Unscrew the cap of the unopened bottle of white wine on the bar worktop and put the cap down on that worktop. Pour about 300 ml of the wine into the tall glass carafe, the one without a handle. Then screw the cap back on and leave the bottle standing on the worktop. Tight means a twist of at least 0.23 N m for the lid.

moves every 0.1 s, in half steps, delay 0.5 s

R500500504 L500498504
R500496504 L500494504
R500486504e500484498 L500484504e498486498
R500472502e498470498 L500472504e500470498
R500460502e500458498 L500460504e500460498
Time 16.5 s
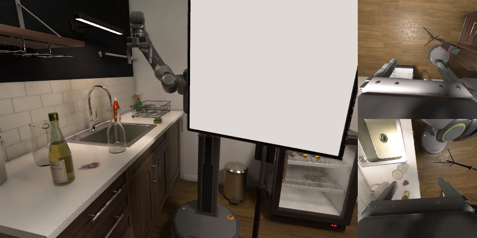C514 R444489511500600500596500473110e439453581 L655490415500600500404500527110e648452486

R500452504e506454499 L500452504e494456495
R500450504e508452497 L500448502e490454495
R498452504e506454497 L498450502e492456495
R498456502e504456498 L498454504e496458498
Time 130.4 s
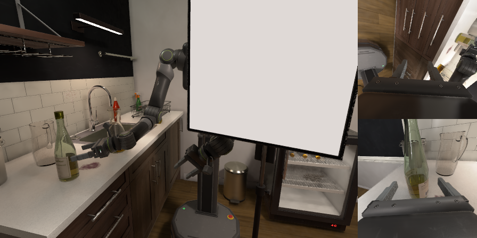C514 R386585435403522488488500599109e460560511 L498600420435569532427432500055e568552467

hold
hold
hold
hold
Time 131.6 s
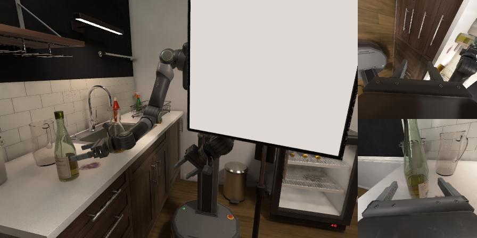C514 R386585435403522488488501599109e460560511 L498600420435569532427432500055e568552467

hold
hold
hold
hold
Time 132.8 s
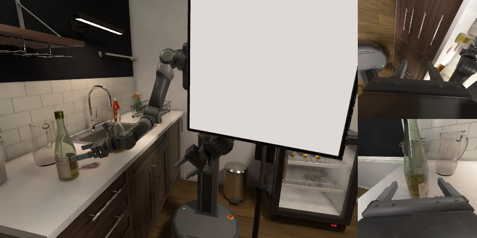C514 R386586435403522488488501599109e460560511 L498600420435569532427432500055e568552467

R498498502
R490498499500500500497
R476502498
R466504497
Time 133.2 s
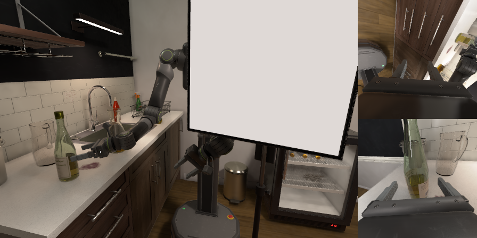C514 R386586435403522488488501599109e460560511 L498600420435569532427432500055e568552467

R458504498500500502500
R456506498
R458506496500500500496
R466506497
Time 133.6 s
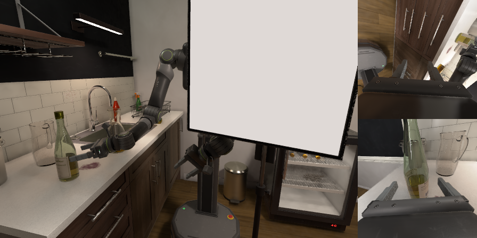C514 R384586434403522488488500599109e458559510 L498600420435569532427431500055e568552467

R476502498
R486500501
hold
hold
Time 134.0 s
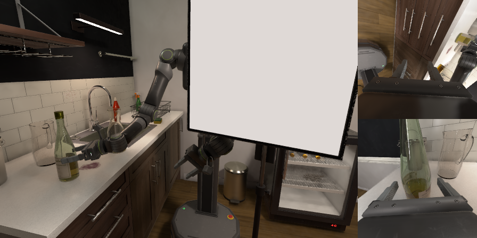C514 R374588433403521488488500599102e452554505 L498600420435569532427432500055e568552467

R504496502500500500460
R504496502502500500460
R502496502500500500460
hold
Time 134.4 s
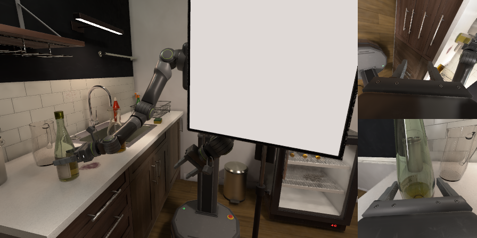C514 R369589433403521489488500599102e449552503 L498600420435569532427432500055e568552467

hold
R504496502500500502460
R504496502500500502460
R504496502500498500490
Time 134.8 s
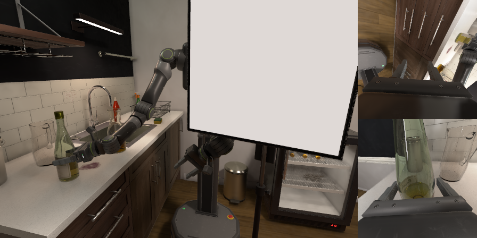C514 R369589433403522489488500599102e449552503 L498600420435569532427432500055e568552467

R504494502500500500490
R504488504500500500490
R504476502
R502458502
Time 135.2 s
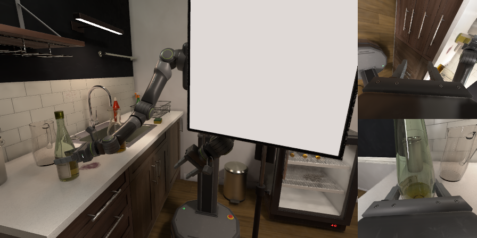C514 R369589433403521489488500599079e449552503 L498600420435569532427432500055e568552467

R504446500
R506450503
R506462503
R504478502
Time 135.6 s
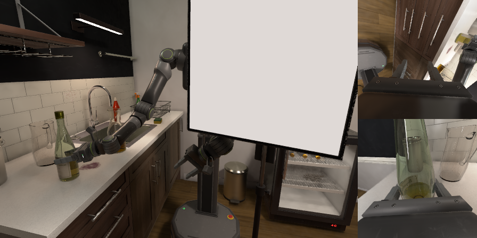C514 R369589433403522488488500599079e449553505 L498600419435569532427432500055e568552467

hold
hold
hold
hold
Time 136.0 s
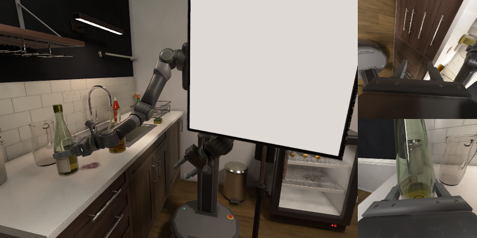C514 R369581433403522488488500599079e448554507 L498600420435569532427432500055e568552467

hold
hold
hold
hold
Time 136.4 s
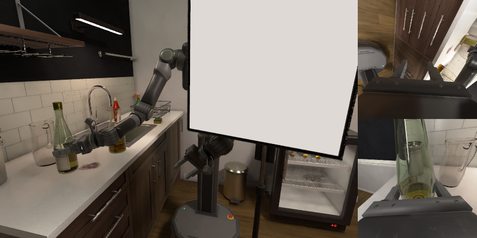C514 R369580433403522488488500599079e448554507 L498600419435569532427432500055e568552467

hold
hold
hold
hold
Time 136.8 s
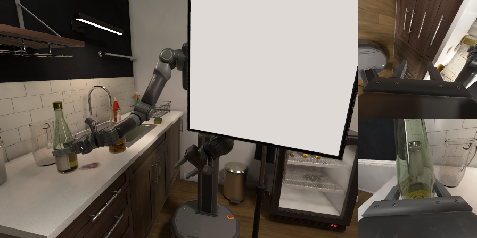C514 R369580433403521488488500599079e448554507 L498600420435569532427432500055e568552467

hold
hold
hold
hold
